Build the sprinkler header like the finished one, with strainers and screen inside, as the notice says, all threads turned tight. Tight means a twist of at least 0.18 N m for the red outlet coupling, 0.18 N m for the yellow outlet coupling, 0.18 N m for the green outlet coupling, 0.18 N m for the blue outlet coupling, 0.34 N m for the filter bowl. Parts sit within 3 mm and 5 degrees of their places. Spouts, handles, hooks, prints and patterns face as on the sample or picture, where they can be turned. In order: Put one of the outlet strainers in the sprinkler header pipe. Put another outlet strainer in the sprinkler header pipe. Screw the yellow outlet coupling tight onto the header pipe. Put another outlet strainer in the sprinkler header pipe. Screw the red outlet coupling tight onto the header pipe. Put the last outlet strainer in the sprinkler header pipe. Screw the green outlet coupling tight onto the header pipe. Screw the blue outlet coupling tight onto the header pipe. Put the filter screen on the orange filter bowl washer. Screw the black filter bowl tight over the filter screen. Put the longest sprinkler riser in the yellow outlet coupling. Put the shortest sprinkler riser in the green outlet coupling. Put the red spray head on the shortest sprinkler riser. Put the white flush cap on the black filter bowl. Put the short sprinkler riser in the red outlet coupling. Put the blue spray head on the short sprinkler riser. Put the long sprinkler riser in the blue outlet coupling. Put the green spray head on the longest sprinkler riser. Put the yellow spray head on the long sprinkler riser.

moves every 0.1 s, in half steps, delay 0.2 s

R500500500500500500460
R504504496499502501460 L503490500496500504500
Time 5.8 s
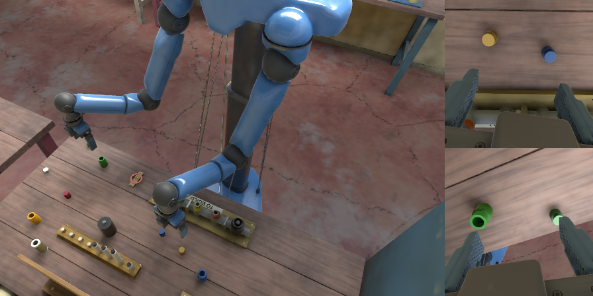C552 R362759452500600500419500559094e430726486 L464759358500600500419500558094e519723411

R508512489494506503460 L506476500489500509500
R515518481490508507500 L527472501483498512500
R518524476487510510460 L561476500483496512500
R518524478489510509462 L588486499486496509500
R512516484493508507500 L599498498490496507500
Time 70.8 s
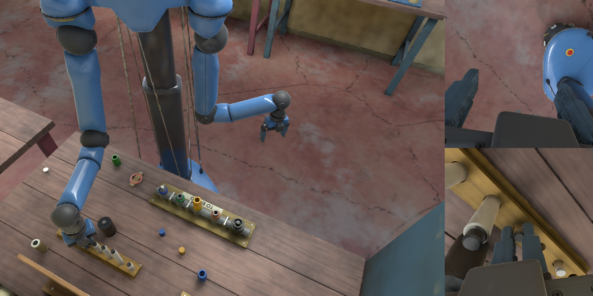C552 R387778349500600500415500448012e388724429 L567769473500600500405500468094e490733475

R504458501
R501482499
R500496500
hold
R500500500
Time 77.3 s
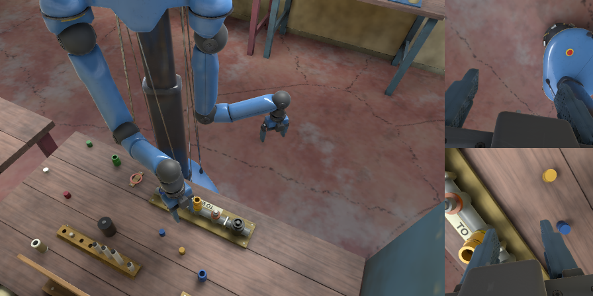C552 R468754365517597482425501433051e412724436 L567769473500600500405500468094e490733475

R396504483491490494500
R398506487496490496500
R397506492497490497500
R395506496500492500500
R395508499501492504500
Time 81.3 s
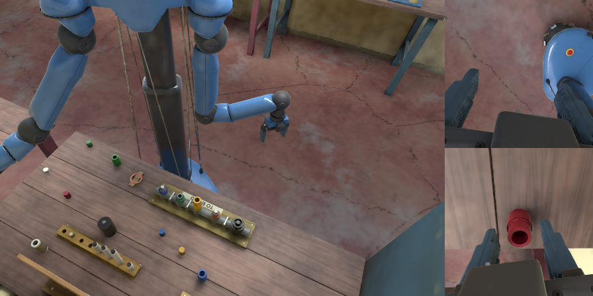C552 R285777368500600500473500404051e342706423 L567769473500600500405500468094e490733475

R500518500
hold
hold
hold
R500500500500500500460
R500500500500500500460
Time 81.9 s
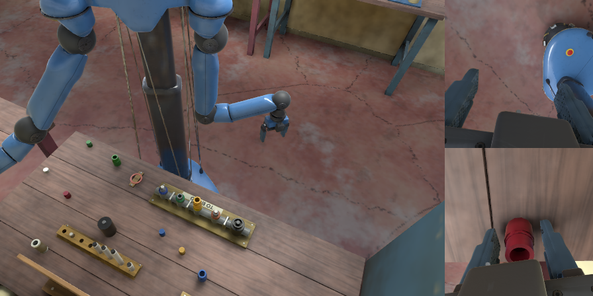C552 R285784368500600500473500404051e340705422 L567769473500600500405500468094e490733475

R500498500500500500460
R500498500500500500460
R500500500500500500490
R500500500500500500490
R501494501500500500490
R501470501
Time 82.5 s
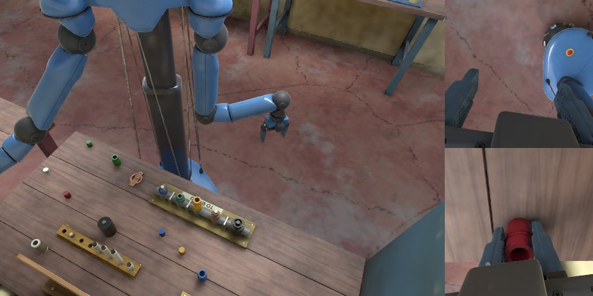C552 R285784368500600500473500404032e340705422 L567769473500600500405500468094e490733475

R504446499500498500500
R516444498500494500500
R527456498500492500500
R518476498500494500500
R506492500
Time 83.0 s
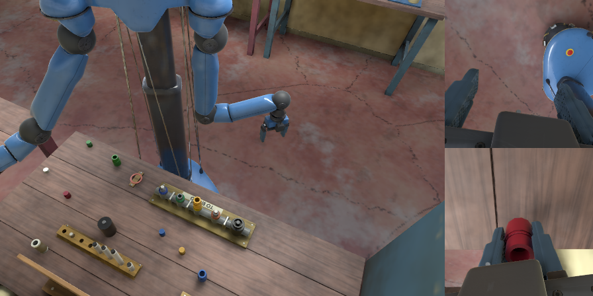C552 R287774368500600500475500403032e343708424 L567769473500600500405500468094e490733475

R500500500
hold
hold
hold
R528496497500492500500
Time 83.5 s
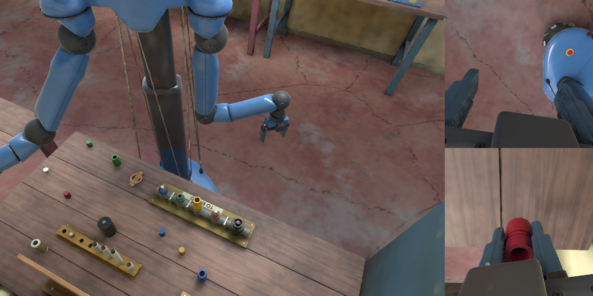C552 R289771367500600500478500403032e345710424 L567769473500600500405500468094e490733475

R556494493500482500500
R582492490500474500500
R596490487500468500500
R603490488500466500500
R603490488501466499500
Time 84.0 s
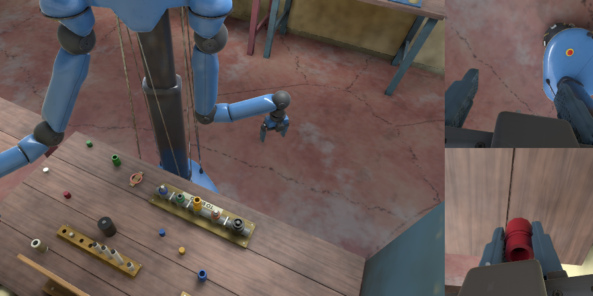C552 R300770366500600500490500401032e352715427 L567769473500600500405500468094e490733475

R602492487501466499500
R602492487501466499500
R603490488499468499500
R602490487499468499500
R603490488501466499500
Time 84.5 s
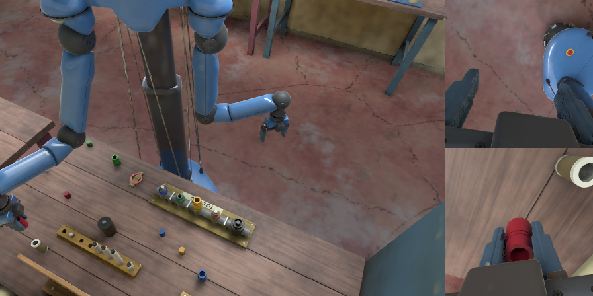C552 R329768363500600500523500403032e367723431 L567769473500600500405500468094e490733475

R603490488501466499500
R602490487500466500500
R602490487500466500500
R602490487500468497500
R602490487500468497500
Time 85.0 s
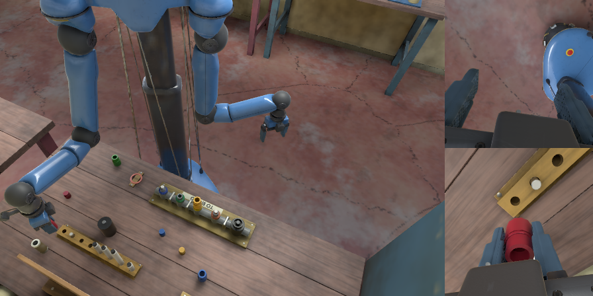C552 R358765359499600500553500415032e379726434 L567769473500600500405500468094e490733475

R602490487500466500500
R602490487500466500500
R603490488500466497500
R603488488500468497500
R602490487500468500500
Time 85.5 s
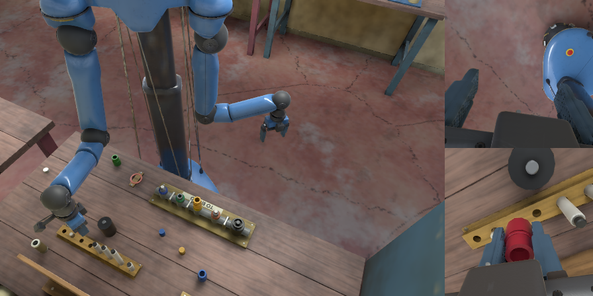C552 R386762356499600500577501437032e388726432 L567769473500600500405500468094e490733475

R602490487500466500500
R602490487499466499500
R602490487499466499500
R603490488501466499500
R603488488501468499500
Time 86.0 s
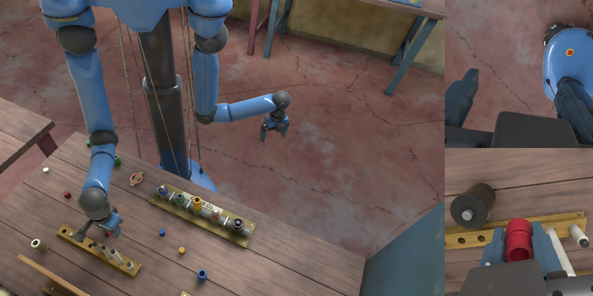C552 R415759352500600500594500465032e398723427 L567769473500600500405500468094e490733475

R603490491499468499500
R602490496499466499500
R602492504500466500500
R603494511500466500500
R602496521499466499500
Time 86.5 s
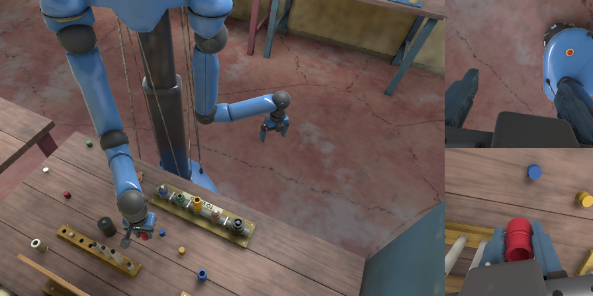C552 R444757350500600500600500497032e411716420 L567769473500600500405500468094e490733475

R598498528499468499500
R594502538501468499500
R593502545501468499500
R589504552500470500500
R586506555499472499500
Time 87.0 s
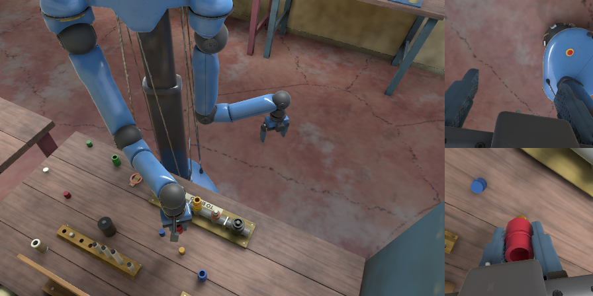C552 R472757356500600500596500529032e425710419 L567769473500600500405500468094e490733475

R583508558500472497500
R580506558501474499500
R564504546500478500500
R544502532500484500500
R521500515
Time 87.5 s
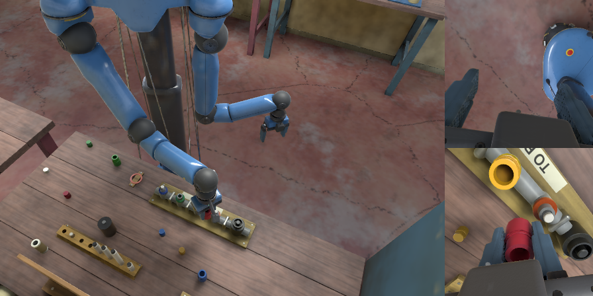C552 R496758372500600500584500554032e437706425 L567769473500600500405500468094e490733475

hold
hold
hold
R500500500
R501508501
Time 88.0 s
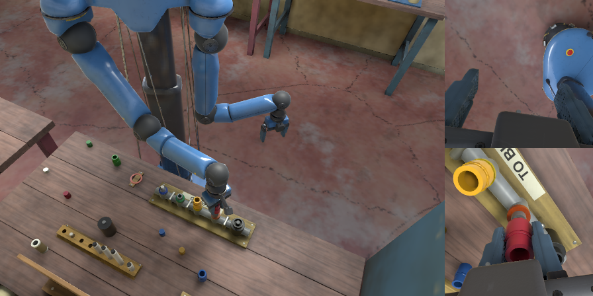C552 R502759376500600500580500560032e440704426 L567769473500600500405500468094e490733475

R500520500
R499526499
R499520499
R500516500
R499518501
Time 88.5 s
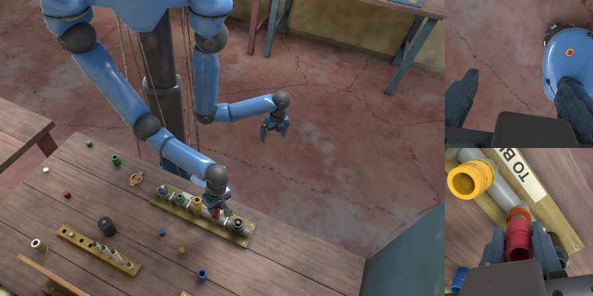C552 R502763376500600500580500560032e440704426 L567769473500600500405500468094e490733475

R499514501
hold
R500502500
hold
hold
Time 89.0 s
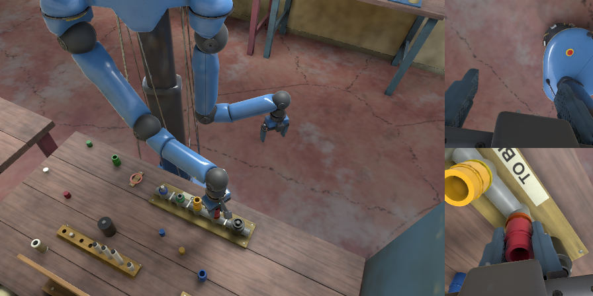C552 R502766376500600500580500560032e440704426 L567769473500600500405500468094e490733475

R500502500500542500500
R500502500500586500500
R500502500500600500500
R500502500500602500500
R500502500500604500500
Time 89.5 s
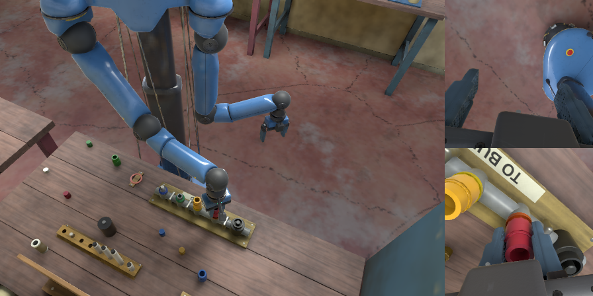C552 R502766376500600500595500532032e440704426 L567769473500600500405500468094e490733475

R500502500500604500500
R500502500500602500500
R500502500500602500500
R500502500500602500500
R500502500500602500500
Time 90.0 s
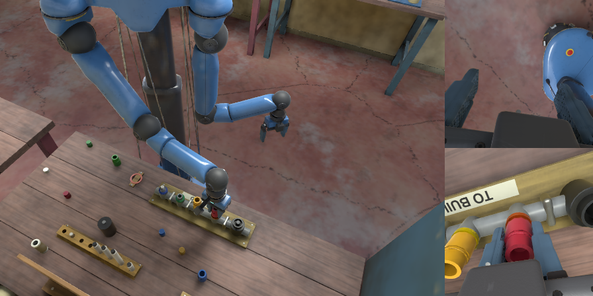C552 R502766376500600500580500439032e440704426 L567769473500600500405500468094e490733475

R500502500500602500500
R500502500500602500500
R500502500500604500500
R500502500500604500500
R500502500500602500500
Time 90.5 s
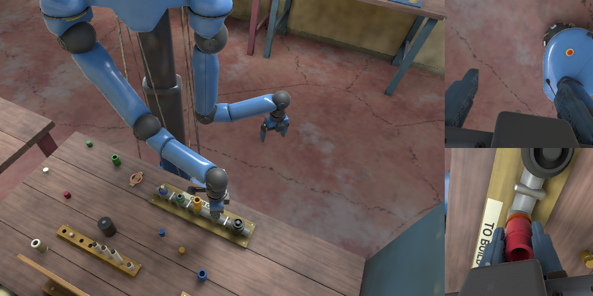C552 R502766376500600500495500400032e440704426 L567769473500600500405500468094e490733475

R500500500500602500500
R500500500500602500500
R500500500500602500500
R500500500500602500500
R500500500500602500500
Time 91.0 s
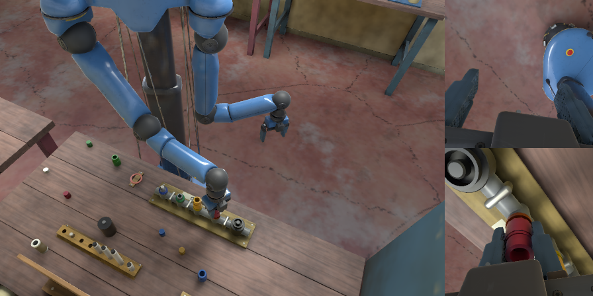C552 R502766376500600500414500449032e440704426 L567769473500600500405500468094e490733475

R500500500500600500500
R500500500500600500500
R500500500500602500500
R500500500500602500500
R500500500500600500500
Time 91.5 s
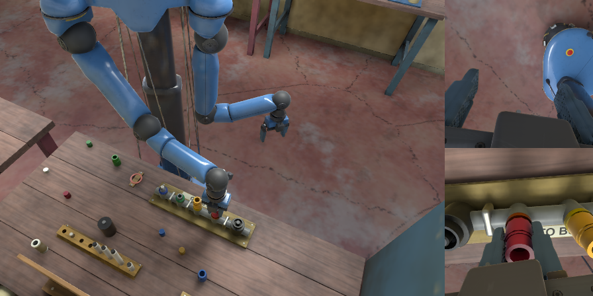C552 R502766376500600500409500542032e440704426 L567769473500600500405500468094e490733475

R500500500500600500500
R500500500500602500500
R500500500500602500500
R500500500500602500500
R500500500500594500500
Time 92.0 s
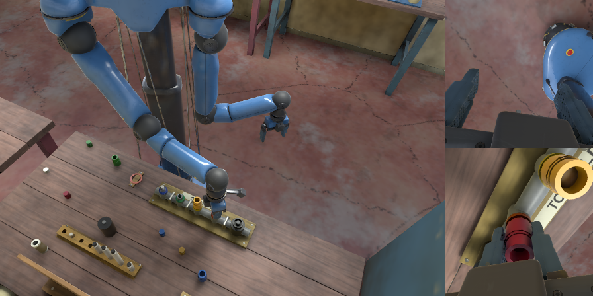C552 R502767376500600500485500599032e440704426 L567769473500600500405500468094e490733475

R500500500500558500500
hold
hold
R500500500500500500500
hold
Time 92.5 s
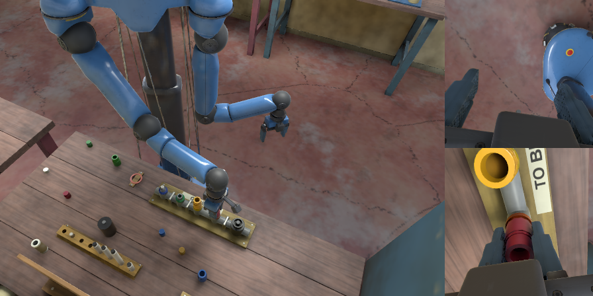C552 R502767376500600500548500588032e440704426 L567769473500600500405500468094e490733475

R500500500500500500512
hold
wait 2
R500498500500494500500
R500498500500456500500
R500500500500418500500
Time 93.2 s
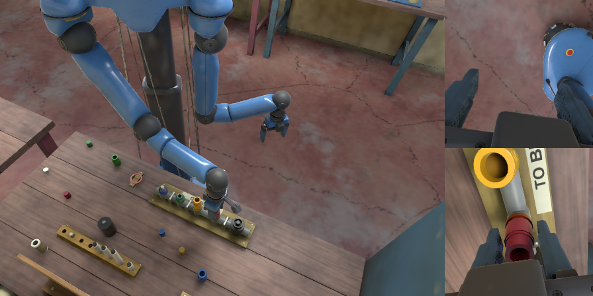C552 R502767376500600500548500588044e440704426 L567769473500600500405500468094e490733475

R500500500500402500500
R500500500500398500500
R500500500500398500500
R499500501500398500500
R499498501500396500500
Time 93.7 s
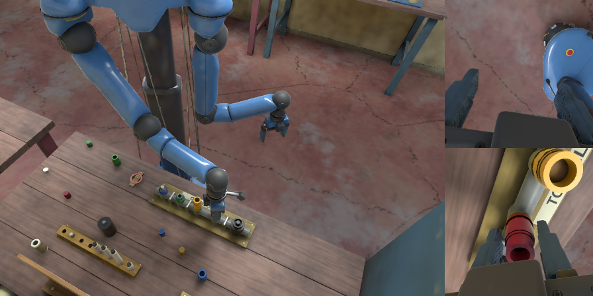C552 R502767376500600500478500597044e440704426 L567769473500600500405500468094e490733475

R500498500500396500500
R500500500500398500500
R500500500500398500500
R500500500500398500500
R500500500500398500500
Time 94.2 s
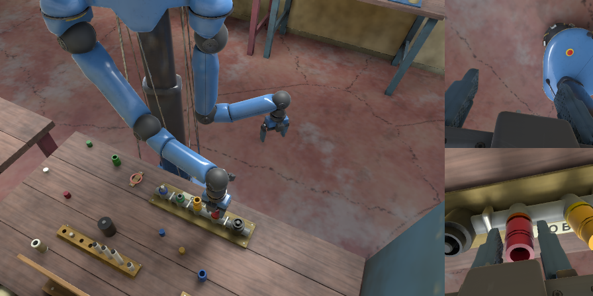C552 R502767376500600500406500535044e440704426 L567769473500600500405500468094e490733475

R499500501500398500500
R499500501500398500500
R500498500500398500500
R500498500500398500500
R500500500500398500500
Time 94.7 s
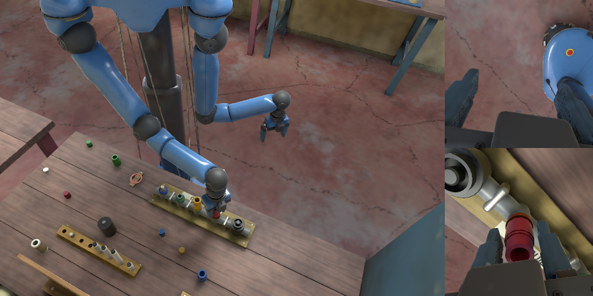C552 R502767376500600500425500433044e440704426 L567769473500600500405500468094e490733475

R500500500499398501500
R500500500499398501500
R500500500500398500500
R500498500500398500500
R500498500500398500500
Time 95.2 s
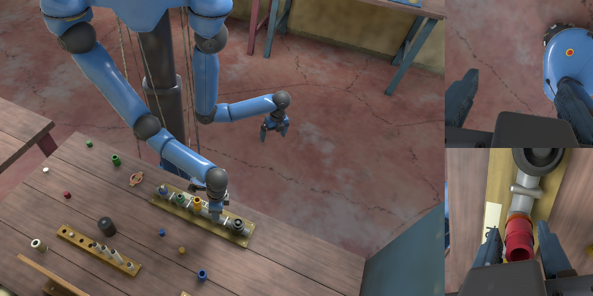C552 R502767376500600500504500400044e440704426 L567769473500600500405500468094e490733475

R500500500500396500500
R500500500500398500500
R500500500500398500500
R499500501500398500500
R500498500500398500500
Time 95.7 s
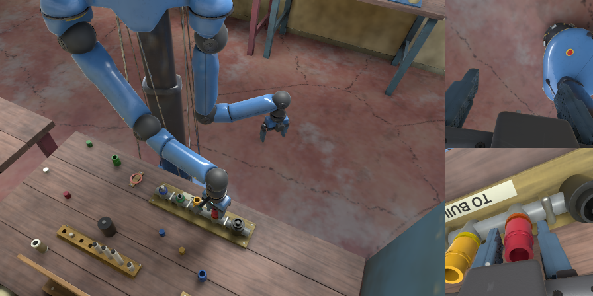C552 R502767376500600500586500449044e440704426 L567769473500600500405500468094e490733475

R500498500500398500500
R500500500499398499500
R499500501499404499500
R500500500500442500500
R500500500500480500500
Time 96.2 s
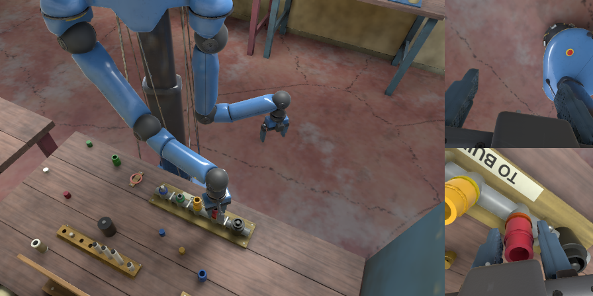C552 R502767376500600500590500543044e440704426 L567769473500600500405500468094e490733475

hold
hold
R500500500500502500460
R500500500500502500460
R500498500500500500460
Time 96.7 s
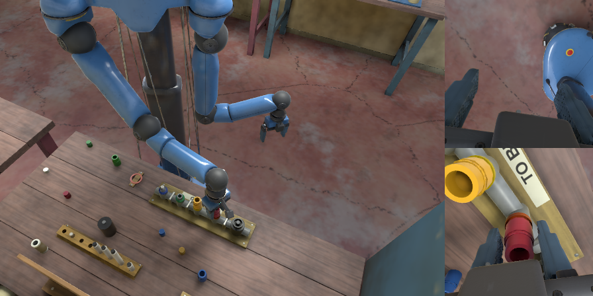C552 R502767376500600500576500565044e440704426 L567769473500600500405500468094e490733475

hold
R500500500500500500460
R500500500500500500490
R500500500500508500490
R500500500500544500490
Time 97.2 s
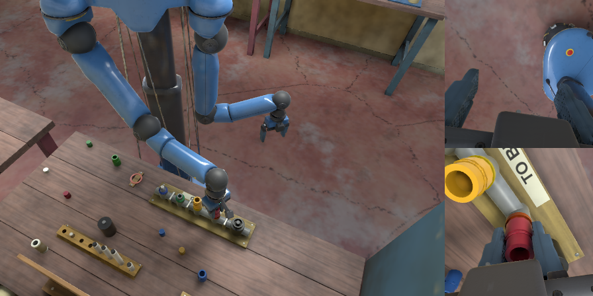C552 R502767376500600500576500565032e440704426 L567769473500600500405500468094e490733475

R499500501500582500500
R499500501500598500500
R500500500500602500500
R500500500500602500500
R500500500500602500500
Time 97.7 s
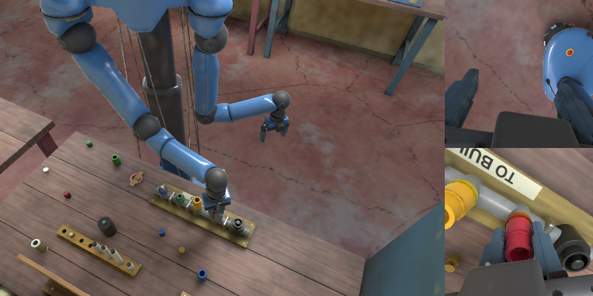C552 R502767376500600500598500518032e440704426 L567769473500600500405500468094e490733475

R500500500500604500500
R500500500500602500500
R501500501500602500500
R501500501501602499500
R500500500501602499500
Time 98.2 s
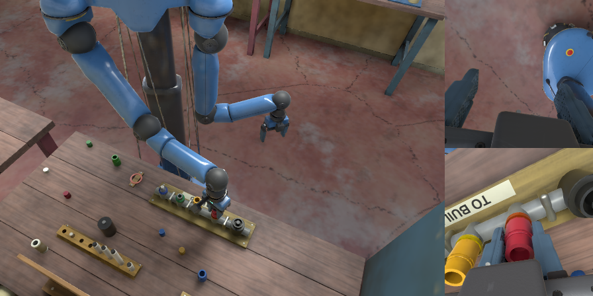C552 R502767376500600500570500428032e440704426 L567769473500600500405500468094e490733475

R500500500500604500500
R500500500500604500500
R500500500500602500500
R501500499500602500500
R501500499500602500500
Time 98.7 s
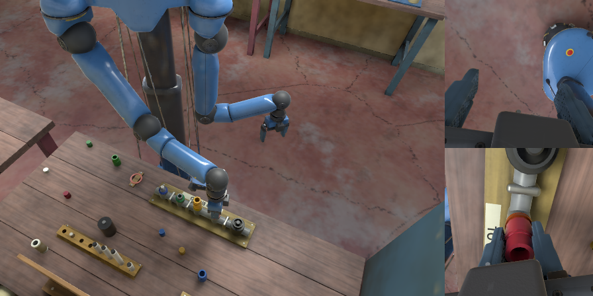C552 R502767376500600500478500402032e440704426 L567769473500600500405500468094e490733475

R501500499500602500500
R501500499500602500500
R501500499499602499500
R501500499499602499500
R500500500500602500500
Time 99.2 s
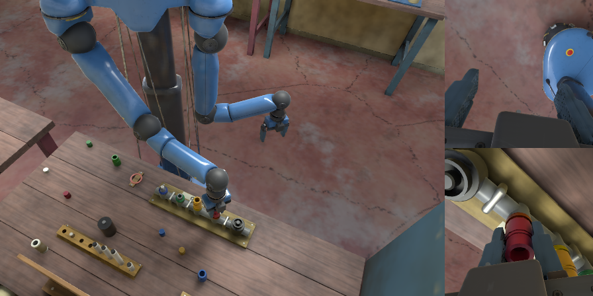C552 R502767376499600500407500464032e440704426 L567769473500600500405500468094e490733475

R500500500500602500500
R500500500500602500500
R500500500500602500500
R499500499500604500500
R499500499500604500500
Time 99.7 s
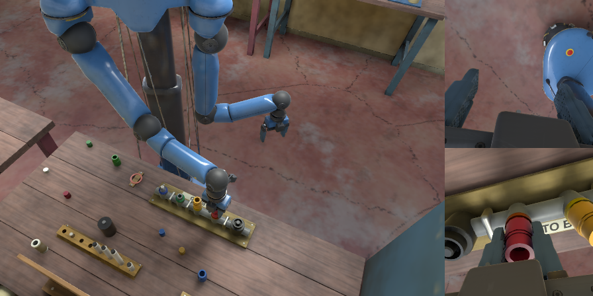C552 R502767376500600500418500558032e440704426 L567769473500600500405500468094e490733475

R499500499500602500500
R500500500500602500500
R500500500500602500500
R500500500500594500500
R500500500500558500500
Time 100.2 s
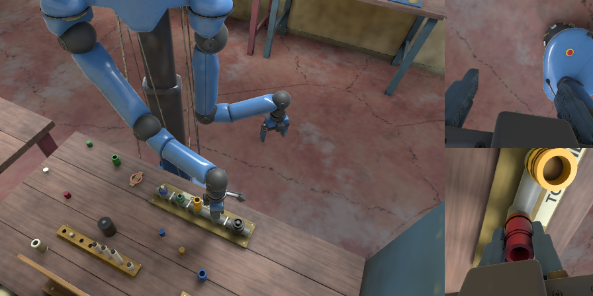C552 R502767376500600500504500600032e440704426 L567769473500600500405500468094e490733475

R500500500500520500500
hold
hold
R500500500500500500511
hold
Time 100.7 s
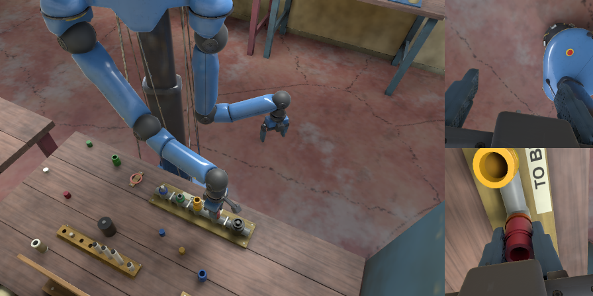C552 R502767376500600500548500588032e440704426 L567769473500600500405500468094e490733475

hold
hold
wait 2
R499498501500492500500
R499498501500456500500
R500500500500418500500
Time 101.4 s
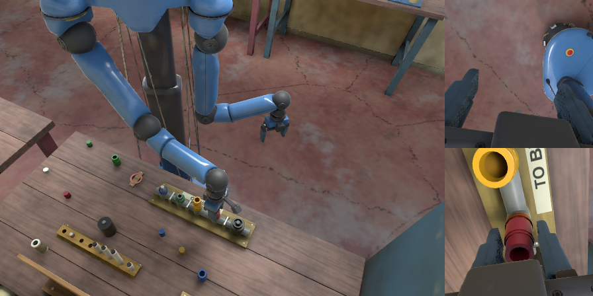C552 R502767376500600500547500588043e440704426 L567769473500600500405500468094e490733475

R500500500500402500500
R500500500500398500500
R500500500500398500500
R500500500500398500500
R500498500500398500500
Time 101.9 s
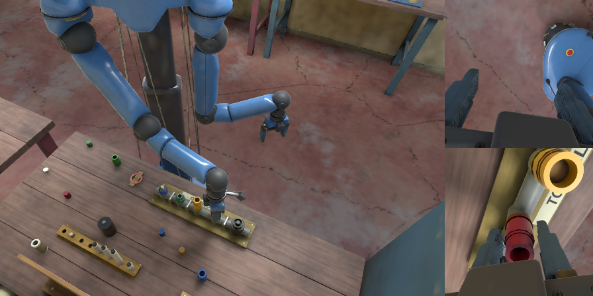C552 R502767376500600500477500597043e440704426 L567769473500600500405500468094e490733475

R500498500500398500500
R500500500500398500500
R499500501500398500500
R499500501500398500500
R500500500500396500500
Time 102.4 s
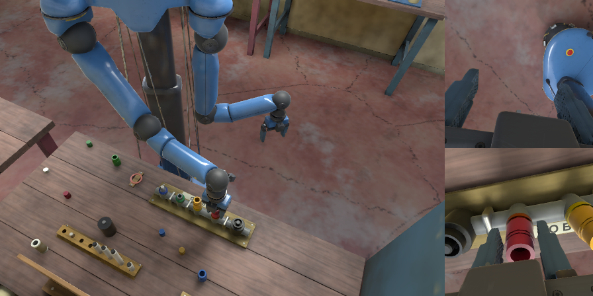C552 R502767376500600500406500535043e440704426 L567769473500600500405500468094e490733475

R500500500500396500500
R500498500500398500500
R500498500500398500500
R500500500500398500500
R500500500500398500500
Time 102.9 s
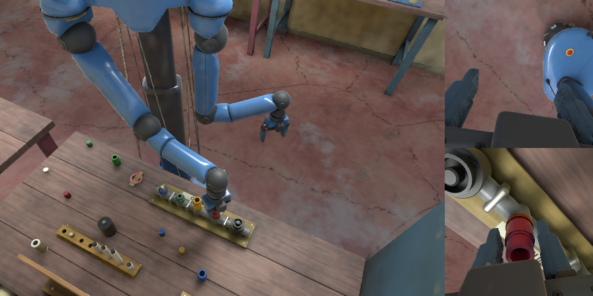C552 R502767376500600500419500441043e440704426 L567769473500600500405500468094e490733475

R500500500500398500500
R499500501500398500500
R497500500500398500500
R500498500500398500500
R500498500500398500500
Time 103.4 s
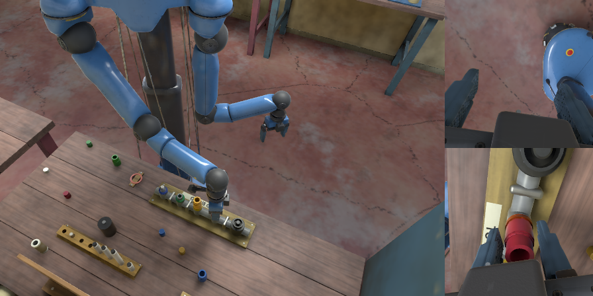C552 R502767376500600500505500400043e440704426 L567769473500600500405500468094e490733475

R500500500500398500500
R500500500500398500500
R500500500499398499500
R500500500499398499500
R500500500500398500500
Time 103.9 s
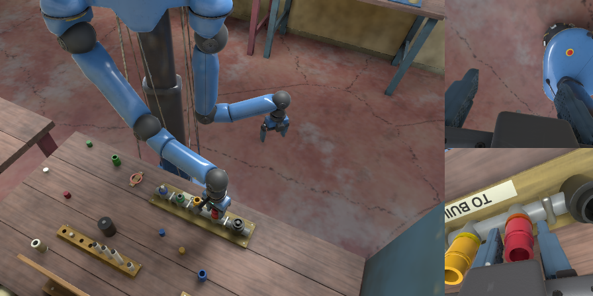C552 R502767376500600500586500449043e440704426 L567769473500600500405500468094e490733475

R500498500500398500500
R499498501500398500500
R499500501500406500500
R500500500500442500500
R500500500500480500500
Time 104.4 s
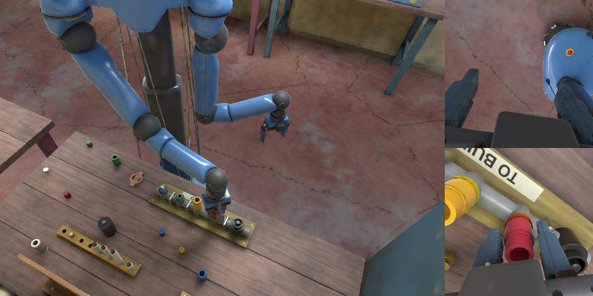C552 R502767376500600500586500551043e440704426 L567769473500600500405500468094e490733475

hold
hold
R500498500500500500460
R500498500500500500460
R500500500500500500460
R500500500500500500462
